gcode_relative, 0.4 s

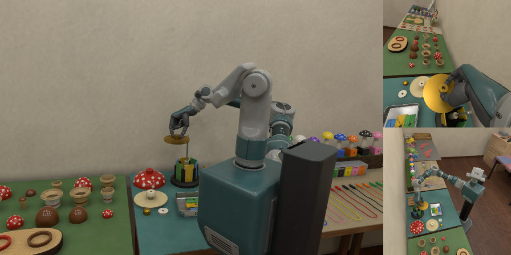R 568 -232 257, -18 32 -93, 86 50 1, 10, tips 15 29 124, 17 63 126, 7 45 63, -10 43 56, -22 42 51. Base. Camera -314 581 653, 67 -68 -29, -70 -71 5

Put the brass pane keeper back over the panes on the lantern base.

G91 G1 X6.4 Y-3.6 Z5.2 A0.0 B0.0 C0.0 S0.0
